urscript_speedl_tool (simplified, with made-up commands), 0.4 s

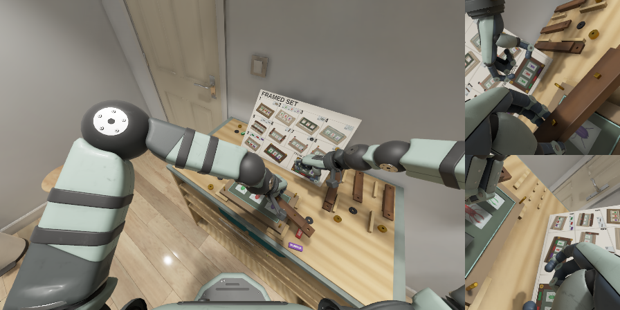R 270 480 342, 1 100 -1, -57 1 82, 28, tips 13 11 90, 13 67 91, 5 36 63, -8 34 56. L 142 484 257, 0 100 -1, -77 -1 -64, 24, tips 12 -20 104, 20 -56 105, 5 -56 105, -9 -36 47. Base. Head 0 47. Camera 1450, 0 73 68, 100 0 0

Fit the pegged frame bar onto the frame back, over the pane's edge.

right: speedl(in_tool([0.000, 0.000, 0.000, 0.00, 0.00, 0.00]), a=5)
right: rq_move(167)
right: set_thumb([0.000, 0.000, 0.000])
right: set_index([0.000, 0.000, 0.000])
right: set_middle([0.000, 0.000, 0.000])
right: set_ring([0.000, 0.000, 0.000])
left: speedl(in_tool([0.000, 0.000, 0.000, 0.00, 0.00, 0.00]), a=5)
left: rq_move(224)
left: set_thumb([0.000, 0.000, 0.000])
left: set_index([0.000, 0.000, 0.000])
left: set_middle([0.000, 0.000, 0.000])
left: set_ring([0.000, 0.000, 0.000])
set_base([-0.004, -0.034, 0.432])
set_head([0.00, 0.00])
